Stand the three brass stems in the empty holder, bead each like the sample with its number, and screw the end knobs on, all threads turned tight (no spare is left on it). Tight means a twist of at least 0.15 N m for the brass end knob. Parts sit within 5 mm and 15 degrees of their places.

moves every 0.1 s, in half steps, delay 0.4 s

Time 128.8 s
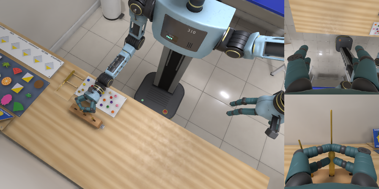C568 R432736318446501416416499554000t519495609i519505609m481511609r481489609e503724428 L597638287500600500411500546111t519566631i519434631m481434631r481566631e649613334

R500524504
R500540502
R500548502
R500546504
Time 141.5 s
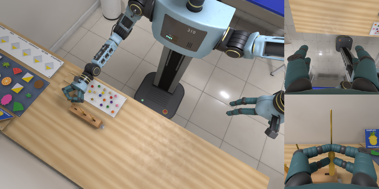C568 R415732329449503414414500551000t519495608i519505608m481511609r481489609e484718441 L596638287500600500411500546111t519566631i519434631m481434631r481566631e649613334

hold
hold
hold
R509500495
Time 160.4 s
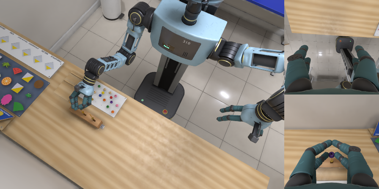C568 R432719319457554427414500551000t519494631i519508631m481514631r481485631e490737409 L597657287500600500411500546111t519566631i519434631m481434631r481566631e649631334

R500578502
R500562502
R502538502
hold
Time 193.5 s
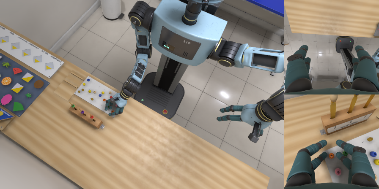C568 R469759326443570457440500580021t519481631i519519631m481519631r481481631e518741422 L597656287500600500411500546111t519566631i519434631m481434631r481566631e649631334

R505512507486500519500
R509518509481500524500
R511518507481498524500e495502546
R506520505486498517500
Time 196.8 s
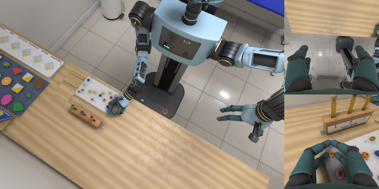C568 R470763327433554449439500580000t519493631i519505631m481514631r481485631e517741430 L597656287500600500411500546111t519566631i519434631m481434631r481566631e649631334

R500490502
R500488502
hold
hold
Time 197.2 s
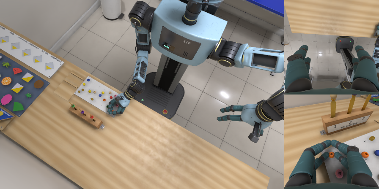C568 R470763327433554449439500580000t519492631i519505631m481514631r481485631e517741431 L597656287500600500411500546111t519566631i519434631m481434631r481566631e649631334

hold
hold
R496478504
R492454503500498500500
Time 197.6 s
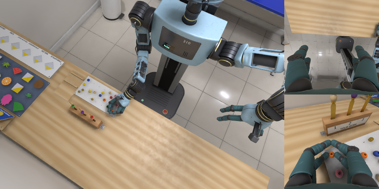C568 R470762327433554449439500580000t519492631i519505631m481514631r481485631e518741430 L597656287500600500411500546111t519566631i519434631m481434631r481566631e649631334

R471428507500490500500e476502497
R451414511500482500500t500502499e453504503
R430406515500476500500e431504505
R420404516500472500500e419502501
R416404515500470500500e410498498
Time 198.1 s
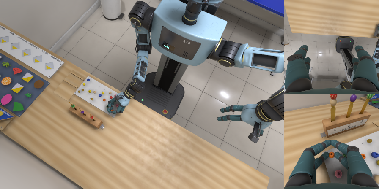C568 R469757327434554449439500579000t519492631i519505631m481514631r481485631e517741430 L597657287500600500411500546111t519566631i519434631m481434631r481566631e649631334

R416404517498468500500i500497498e404494494
R416402515498468500500e401488489
R418404511498470500500e401480481
R426416494500476502500
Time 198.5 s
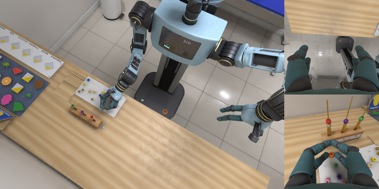C568 R458742329442555440428500570000t519492630i519505631m481514631r481485631e504742430 L597656287500600500411500546111t519566631i519434631m481434631r481566631e649631334

R436432475500484502500
R454454463
R468470464
R484488476
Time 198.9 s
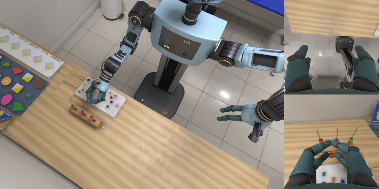C568 R444725330454554430417500555000t519492630i519505630m481514631r481485631e487739427 L597656287500600500411500546111t519566631i519434631m481434631r481566631e649631334

R493498489498500500500
hold
R500502502
R500502502
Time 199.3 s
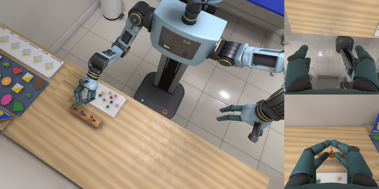C568 R436718325457554428414500551000t519492630i519505630m481514631r481485631e481736420 L596656287500600500411500546111t519566631i519434631m481434631r481566631e649631334

hold
hold
hold
R490500485
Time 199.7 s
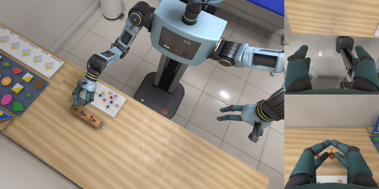C568 R435718324457554427414500551000t519492630i519505630m481514631r481485631e480736419 L597656287500600500411500546111t519566631i519434631m481434631r481566631e649631334

R479502470
R480504466
R484508476
R493510489
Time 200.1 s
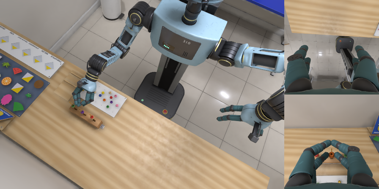C568 R435718323457554427414500551000t519492630i519505630m481514631r481485631e480736419 L597656287500600500411500546111t519566631i519434631m481434631r481566631e649631334

R498516500
R502526504
R502540504
R500556502e512510523
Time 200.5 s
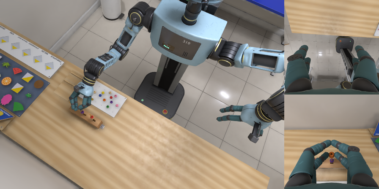C568 R432719318457554428414500551000t519492630i519505630m481514631r481485631e479735415 L597657287500600500411500546111t519566631i519434631m481434631r481566631e649631334

R500564502e513510528
R500562504
R500550504
R502530504
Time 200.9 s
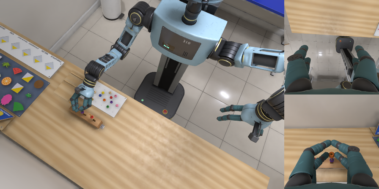C568 R432724318457554427414500551000t519492630i519505630m481514631r481485631e481736417 L597656287500600500411500546111t519566631i519434631m481434631r481566631e649631334

hold
hold
hold
hold
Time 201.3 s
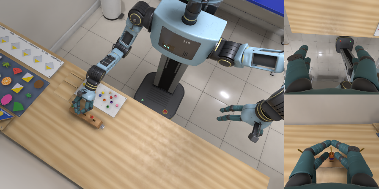C568 R432734318457554427414500551000t519492630i519505630m481514631r481485631e483737421 L597656287500600500411500546111t519566631i519434631m481434631r481566631e649631334

Rt500498500i500501500m500497499r500503499
R500500504t500492501i500509501m500501500r500499500
R503498508t500488501i500514501m500504500r500496500
R517498532m500505500r500496500
R528498557502502500500r500496500
R527506589504508498500m500502500r500498500
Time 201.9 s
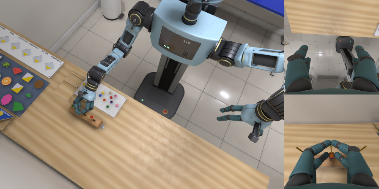C568 R432735318457554427414500551001t519490631i519507631m481515631r481485631e484738422 L597656287500600500411500546111t519566631i519434631m481434631r481566631e649631334

R512516612507514495500
R495530624509522493500t500501500e539502587
R482538629511526491500
R476542628511528491500
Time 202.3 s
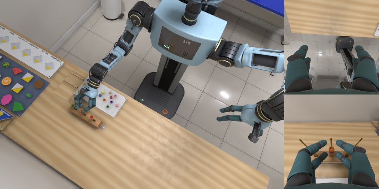C568 R436735326456554428415500552023t519480631i519519631m481519631r481481631e487739429 L597656287500600500411500546111t519566631i519434631m481434631r481566631e649631334

R472542628511528491500i500499500
R472544628511530491500
R472544628511530491500
R475546622511528491500e544482557
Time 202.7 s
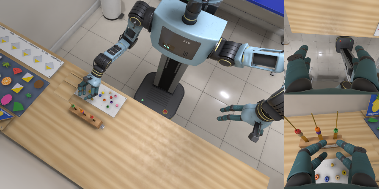C568 R434740345451559436421501561022t519481631i519520631m481519631r481481631e492739440 L597656287500600500411500546111t519566631i519434631m481434631r481566631e649631334

R476550610511524491500
R484552577507518493500
R491552545
R498540518502506498500
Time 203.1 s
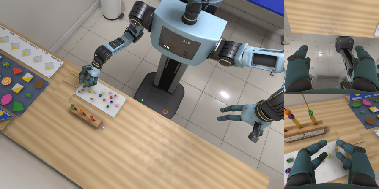C568 R430748366445566448432501573021t519481631i519519631m481519631r481481631e501737452 L597656287500600500411500546111t519566631i519434631m481434631r481566631e649631334

R499524506
hold
R500504502
hold
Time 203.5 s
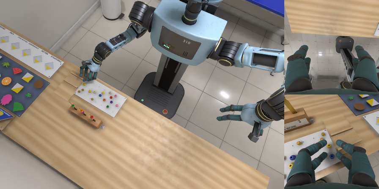C568 R427757379443569456440500580021t519481631i519519631m481519631r481481631e508735459 L597656287500600500411500546111t519566631i519434631m481434631r481566631e649631334

hold
hold
R504508502493500509500
R506514505486498519500
R509520507481498524500
